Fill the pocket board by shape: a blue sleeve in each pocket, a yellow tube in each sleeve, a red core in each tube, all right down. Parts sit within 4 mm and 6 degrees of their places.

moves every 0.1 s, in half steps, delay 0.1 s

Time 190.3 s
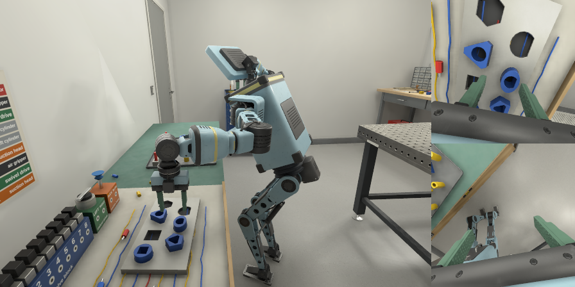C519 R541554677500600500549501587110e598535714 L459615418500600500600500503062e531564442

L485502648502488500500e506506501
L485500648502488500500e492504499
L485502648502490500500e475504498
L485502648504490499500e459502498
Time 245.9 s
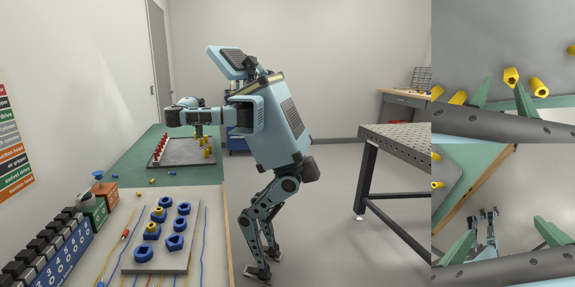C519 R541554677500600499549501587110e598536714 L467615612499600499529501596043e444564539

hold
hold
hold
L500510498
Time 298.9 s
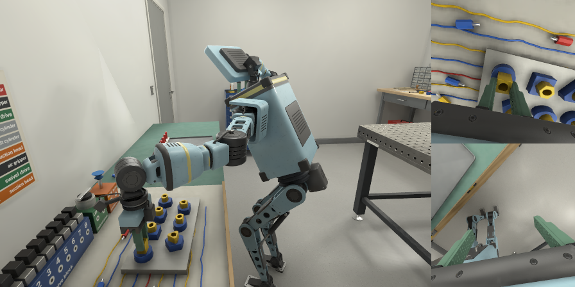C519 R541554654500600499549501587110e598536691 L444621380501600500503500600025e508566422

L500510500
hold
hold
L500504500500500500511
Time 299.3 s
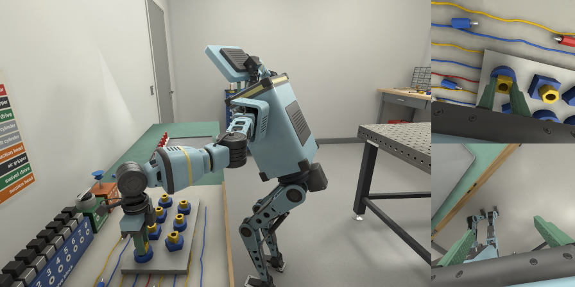C519 R541554654500600499549501587110e598536691 L444623380501600500503500600025e508567422

hold
hold
hold
L500488500
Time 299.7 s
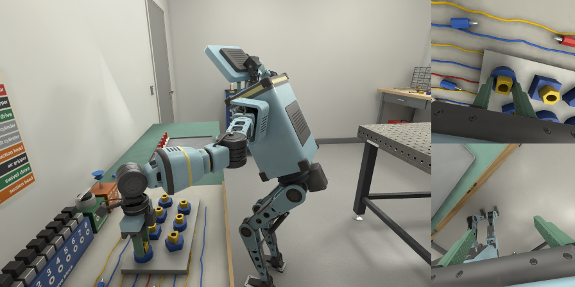C519 R541554654500600499549501587110e598536691 L444624380501600500503500600036e508567422

L500470500
L499452506500500500493
L497440521
L491448548
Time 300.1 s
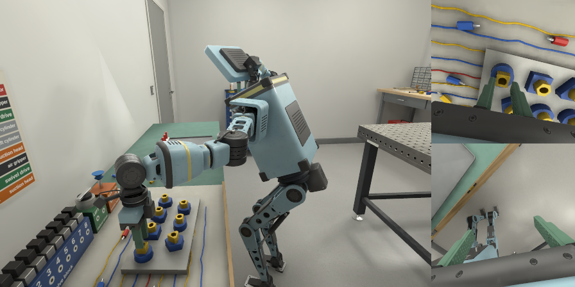C519 R541554654500600499549501587110e598536691 L443616381500600500503500600029e508565422

L484474581e524504496
L479494613502498500500e524510496
L476500633502496500500e516506498
L474502644e500506500
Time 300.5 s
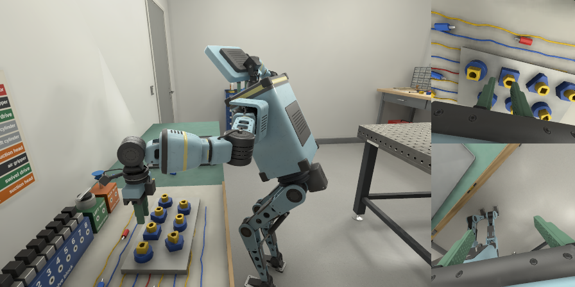C519 R541554654500600500549501587110e598536691 L440611401500600500501500600029e513565421

L474502646502498500500e484506502
L474502646502496500500e468502505
L474502646e457498509
L472502646502498500500e445498513
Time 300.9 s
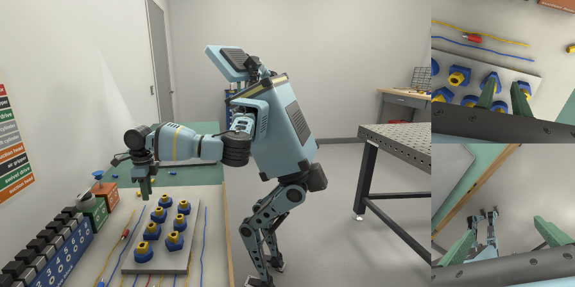C519 R541554654500600500549501587110e598536691 L434611431500600499499501600029e511566421

L474500646502498500500e432498519
L474498646502496500500e425494524
L474502646e416494531
L474502646502498500500
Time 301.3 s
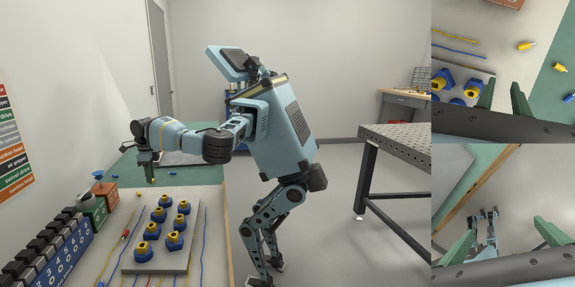C519 R541554654500600500549501587110e598536691 L428611463500600499497501600029e497565425

L474500644502498500500
L474500644500496500500
L476500643
L476500643502498500500
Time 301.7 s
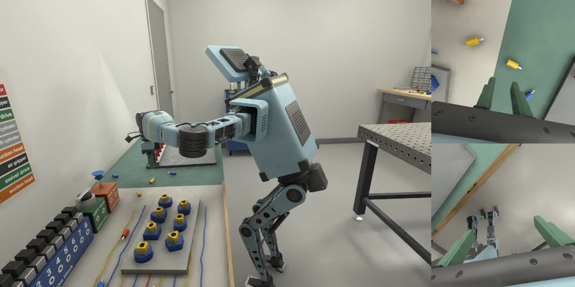C519 R541554654500600500549501587110e598536691 L422611494500600499495501600029e477563436

L474500642502498500500
L474502642500496500500e419490600
L474500642
L474498642500498502500
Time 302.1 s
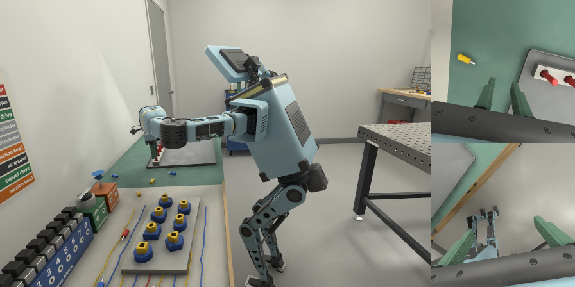C519 R541554654500600499549501587110e598536691 L417611525501600499493501600029e457562456

L476500643
L476502631500498500500
L479500611500496500500
L484500579
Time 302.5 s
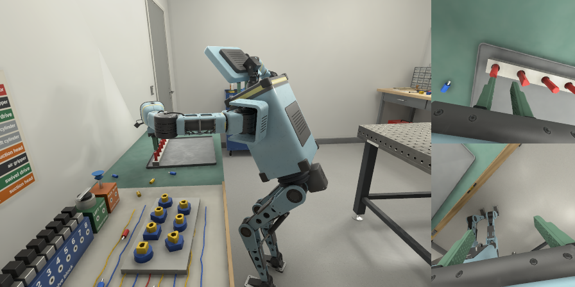C519 R541554654500600500549501587110e598537691 L411611554501600498491502600029e445561483

L491500544
L497500517
L499500504
hold
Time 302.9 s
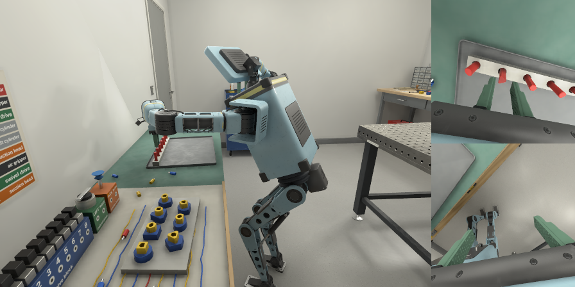C519 R541554654500600500549501587110e598537691 L410611563501600499490501600029e443561495

hold
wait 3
L502500498
hold
hold
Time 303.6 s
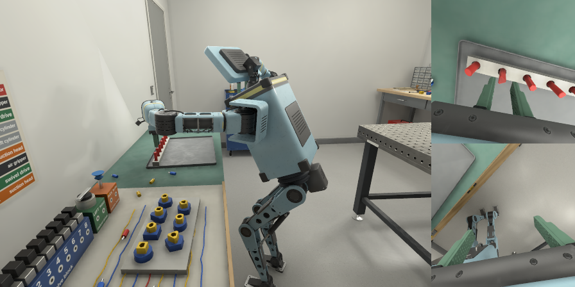C519 R541554654500600499549501587110e598537691 L410611563501600499490501600029e443561494

hold
L502510500
L502520500500502500500
L502526498
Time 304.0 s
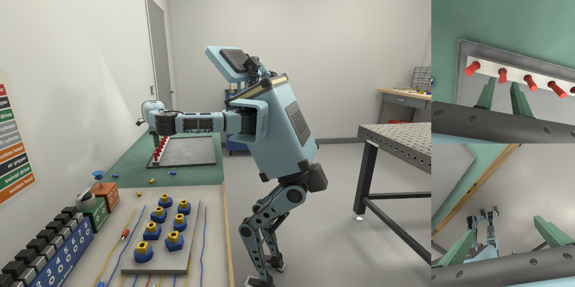C519 R541554654500600499549501587110e598537691 L410612563501600499491501600029e443562494

L500526500
L500522500
L500512500
L500504500
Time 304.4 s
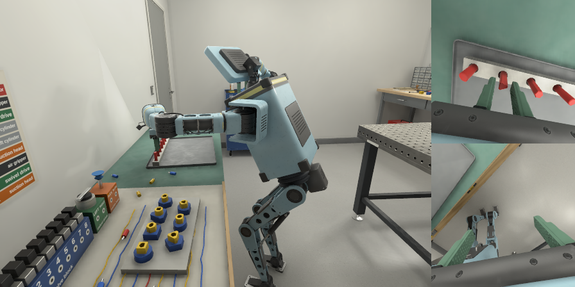C519 R541554654500600499549501587110e598537691 L410617563501600499491501600029e443564494

hold
L500500500500500500471
L500502500
hold
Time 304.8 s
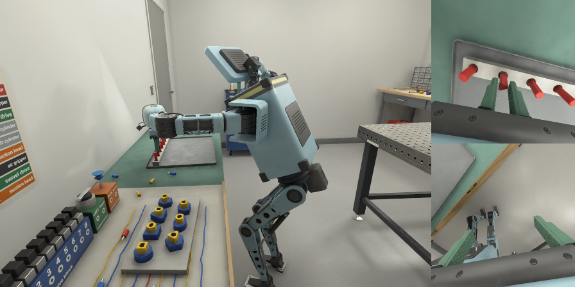C519 R541554654500600499549501587110e598537691 L410617563501600499491501600015e443564494

hold
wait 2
L500486500
L500464500
L501430496e503462495
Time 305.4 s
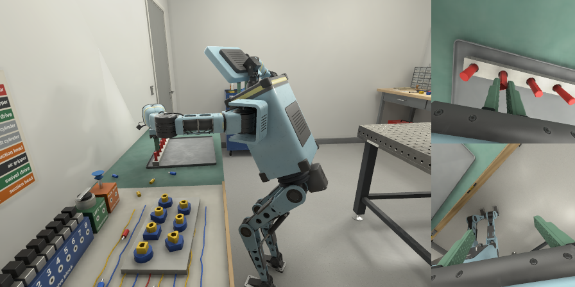C519 R541554654500600499549501587110e598537691 L410615563501600499491501600014e443564494

L506408485500502500500
L518412459500506500500
L530434431500510500500
L539460403500514500500
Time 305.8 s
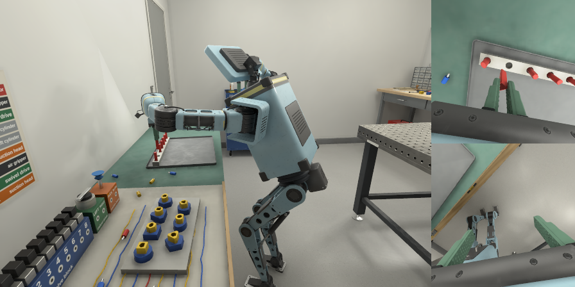C519 R541554655500600499549501587110e598536691 L413598557500600499494501600014e444556490

L548486381500516498500
L555500372500518498500
L555502372500518498500
L554500370500518498500
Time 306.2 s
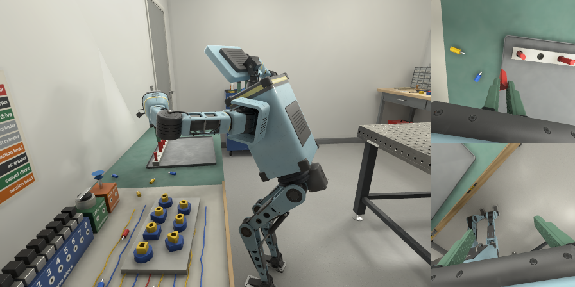C519 R541554654500600499549501587110e598536691 L424595531500600499506501600014e452557466

L554500370500518498500
L554500370500518498500
L555500372500518498500
L554500370500518498500
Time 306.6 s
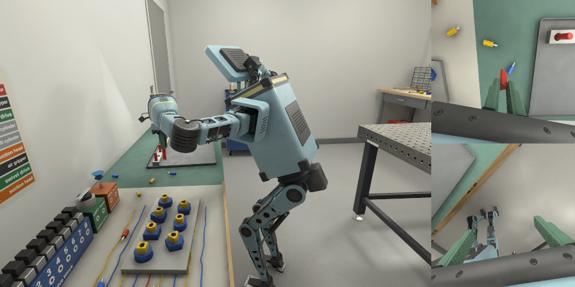C519 R541554654500600499549501587110e598536691 L435595504500600500520500598014e469560442

L552500370498518500500e618524425
L554502370500520500500e624528438
L555502372500520500500e630514451
L553502372500518498500e639484460
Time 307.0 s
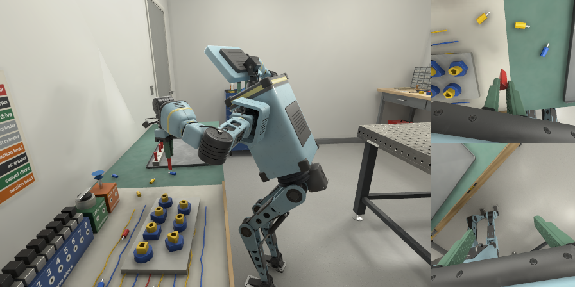C519 R541554654500600499549501587110e598536691 L447595476500600500533500594014e495565426

L552500370498516498500e638454476
L553498372498518500500e638440490
L549498377498518502500e622444503
L544506392498516502500
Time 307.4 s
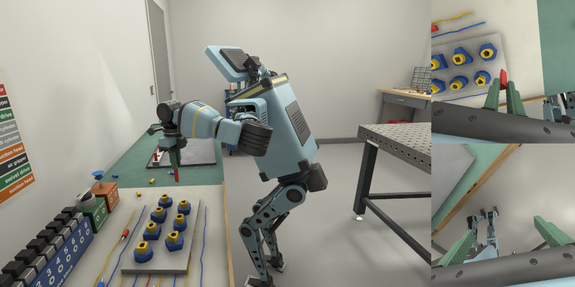C519 R541554654500600499549501587110e598536691 L459595448501600500546500589014e525558420

L535514415500512500500
L520520446500508500500
L508522474
L505514491
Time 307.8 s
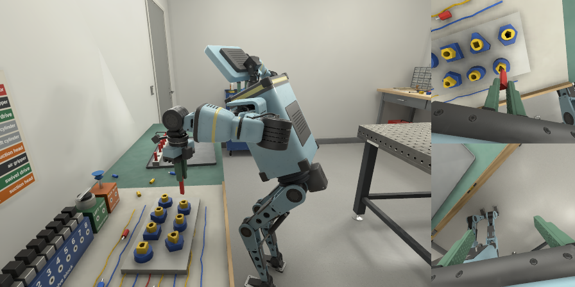C519 R541554654500600499549501587110e598536691 L466598432500600500552500585014e540555422

hold
hold
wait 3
L498500502
hold
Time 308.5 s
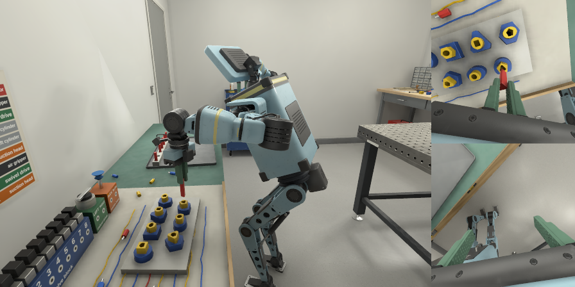C519 R541554654500600499549501587110e598536691 L466599432500600500552500585014e541555422

hold
hold
L500510500
L500520498
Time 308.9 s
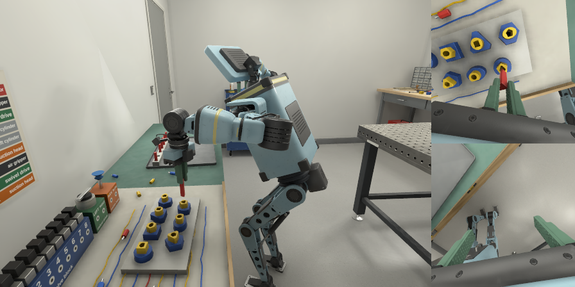C519 R541554654500600499549501587110e598536691 L466599432500600500552500585014e541555422

L500524498
L500522500e500510500
L500518500
L500514500
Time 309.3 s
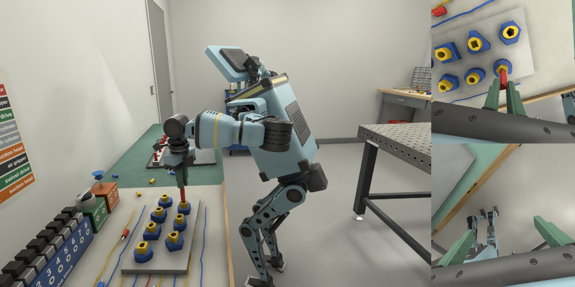C519 R541554654500600499549501587110e598536691 L466604432500600500552500585014e542556422

L500518500
L500524500
L500532500
L500538500
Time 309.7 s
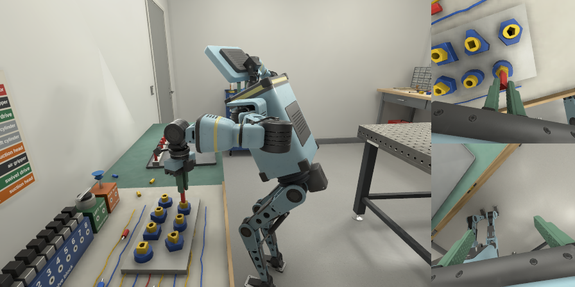C519 R541554654500600499549501587110e598536691 L466609432500600500552500585014e542557422

L500538500e498514498
L500534500
L500526500
L502520500
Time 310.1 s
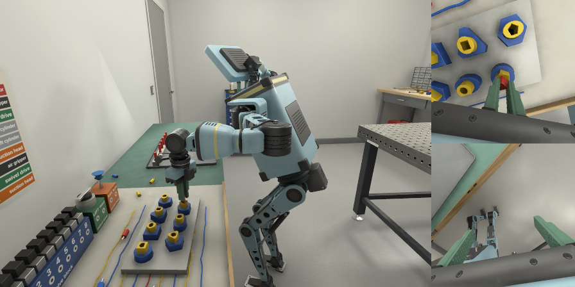C519 R541554654500600499549501587110e598536691 L466617432500600500552500585014e542559422

hold
L500504500
hold
hold
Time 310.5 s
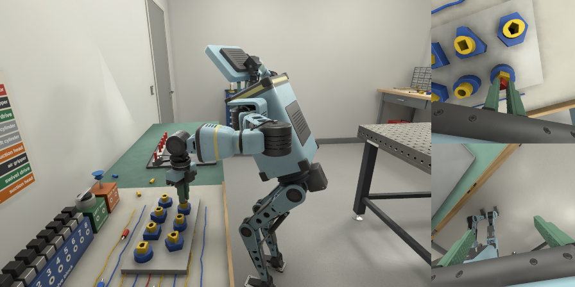C519 R541554655500600499549501587110e598536691 L466618432500600500552500585014e542559422

L500504500500500498511
hold
L500502500500500500500
hold
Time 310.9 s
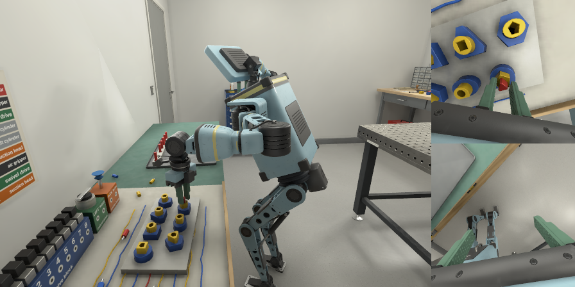C519 R541554654500600499549501587110e598536691 L466619432501600499552500585025e541559422

L500490500
L500474500
L499464504500500500503
L494460515e492498499
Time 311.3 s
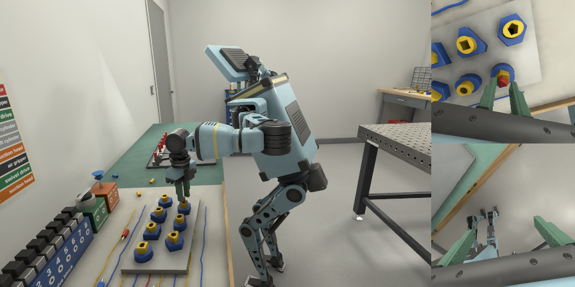C519 R541554654500600499549501587110e598536691 L466615432501600500552500585025e542558422

L486468537
L474486565500498500500
L464498593500496500500
L458500616500496500500e414506493
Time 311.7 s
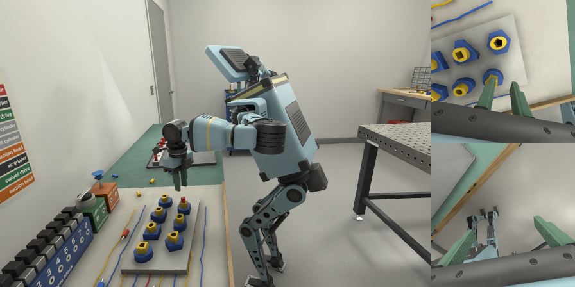C519 R541554654500600499549501587110e598536691 L462610442500600499551501586028e537557421

L455500627502496500500
L451500627502496500500
L453502627500496498500
L452502629500496500500
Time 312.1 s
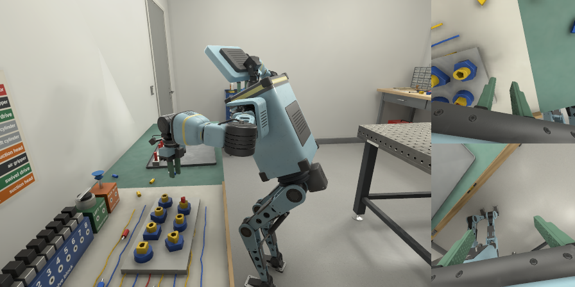C519 R541554654500600500549501587110e598536691 L451610469501600499549500587028e515558421

L452500629500496500500
L452500629502496500500
L454502629502496500500
L452500629500496502500
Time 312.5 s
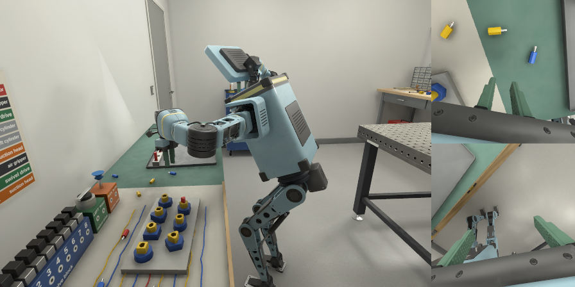C519 R541554654500600500549501587110e598536691 L441610497501600499546500589028e485562431

L451500627500496502500e388520601
L452500629500496500500
L451500627500496500500
L454500629500496502500
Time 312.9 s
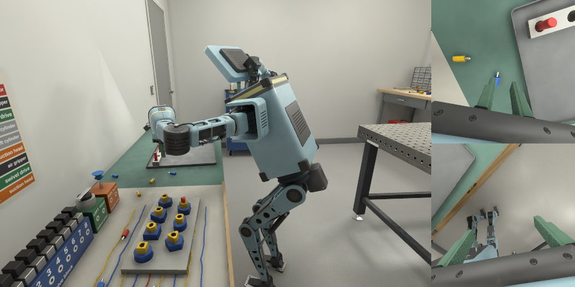C519 R541554654500600500549501587110e598536691 L430610525501600499543501590028e460567452

L452500629500496502500
L451500627500496502500
L451502625500496502500e463494625
L451500625500496502500
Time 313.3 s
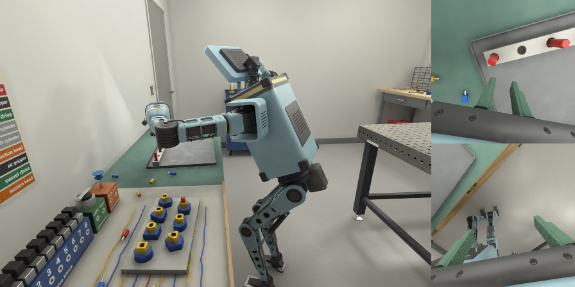C519 R541554654500600500549501587110e598536691 L419610553501600498540501592028e446569479

L455500614
L462502595500498502500
L472502565
L483504535502498502500
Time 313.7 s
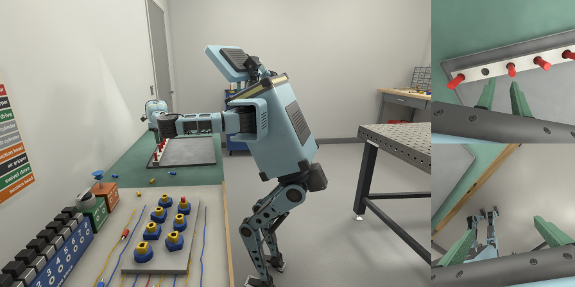C519 R541554655500600499549501587110e598536691 L411610576501600498538501592028e442567505

L490504514
hold
hold
hold
hold
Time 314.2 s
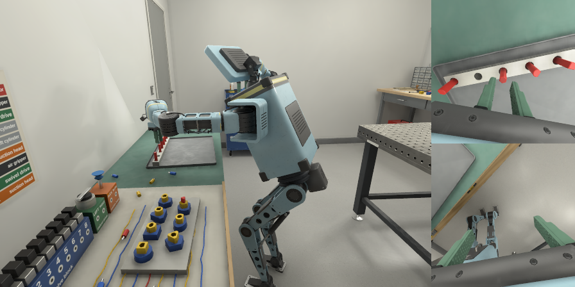C519 R541554654500600499549501587110e598536691 L409611579500600499537501593028e443567511

L500510500
L500520500
L500528498
L500528498
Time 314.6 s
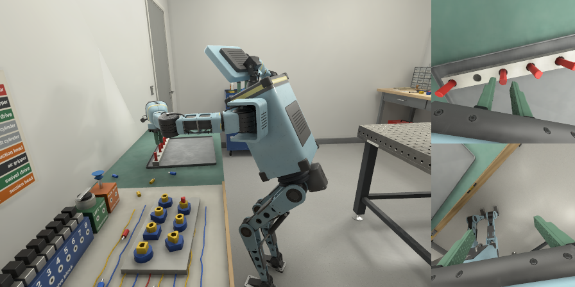C519 R541554654500600499549501587110e598536691 L409614579500600499537501593028e443568511

L500520500
L500512500
L500506500
hold
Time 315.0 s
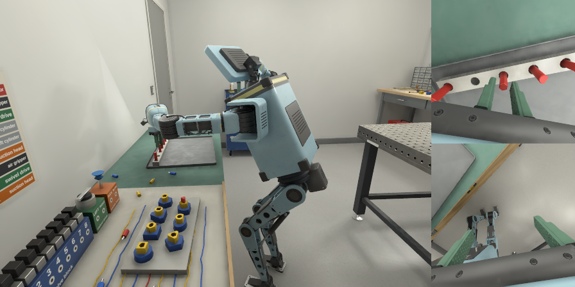C519 R541554654500600499549501587110e598536691 L409618579500600499537501593028e443570510

hold
L500500500500500500473
hold
hold
hold
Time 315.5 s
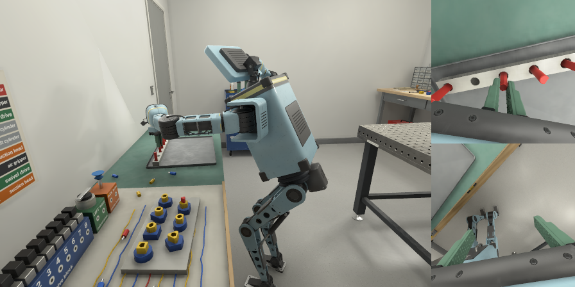C519 R541554654500600499549501587110e598536691 L409618579500600499537501593013e443570510

hold
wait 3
L500482500
L500460500
L501430494
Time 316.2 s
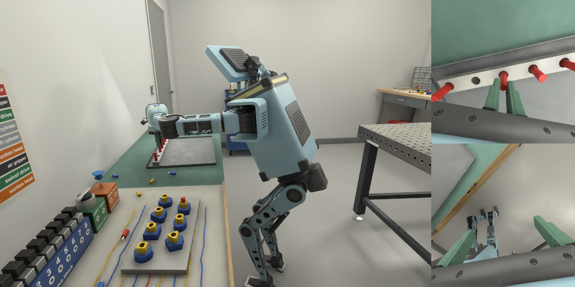C519 R541554654500600499549501587110e598536691 L409615579500600499537501593013e443570510

L505414481
L515432451
L524466419500502498500
L531488388
